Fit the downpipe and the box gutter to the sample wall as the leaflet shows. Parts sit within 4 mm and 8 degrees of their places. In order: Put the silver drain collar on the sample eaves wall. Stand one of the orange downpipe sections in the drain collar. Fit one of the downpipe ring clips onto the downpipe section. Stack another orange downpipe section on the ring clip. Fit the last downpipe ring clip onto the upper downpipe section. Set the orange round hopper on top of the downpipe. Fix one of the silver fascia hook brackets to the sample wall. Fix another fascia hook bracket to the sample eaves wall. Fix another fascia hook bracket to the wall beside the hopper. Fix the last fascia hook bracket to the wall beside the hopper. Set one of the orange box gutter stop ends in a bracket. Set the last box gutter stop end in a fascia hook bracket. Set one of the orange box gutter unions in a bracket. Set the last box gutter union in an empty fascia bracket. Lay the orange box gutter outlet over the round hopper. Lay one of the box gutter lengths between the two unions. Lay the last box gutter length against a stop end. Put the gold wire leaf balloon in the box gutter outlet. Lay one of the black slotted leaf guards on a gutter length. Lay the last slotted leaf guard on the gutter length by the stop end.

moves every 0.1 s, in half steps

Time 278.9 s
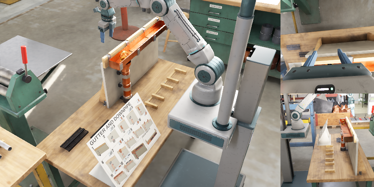C540 R443693615486599510553499585070e522622559

B560500501
B551500501
B539500501
B524500500
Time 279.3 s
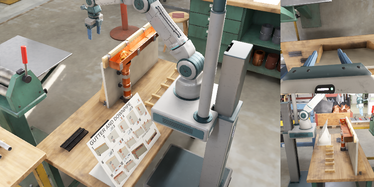C540 R424694626486599510552499585070e503622569

B510500500
hold
hold
hold
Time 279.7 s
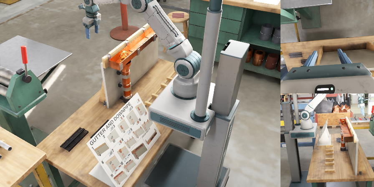C540 R423693627486599510552499585070e501622571

hold
hold
R501496497500500500462
R502482493
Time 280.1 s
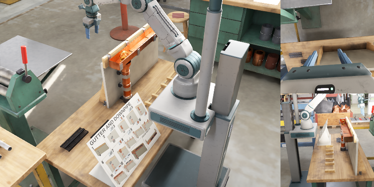C540 R423693627486599510552499585068e501622571

R502472482500498500500
R507486455500494500500
R511516430499488498500
R513544412499480498500
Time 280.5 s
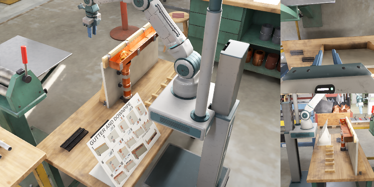C540 R424691619486599509549499587032e504617566

R512558410499474498500
R513562412499466496500
R514560416499462496500
R513558419499462496500
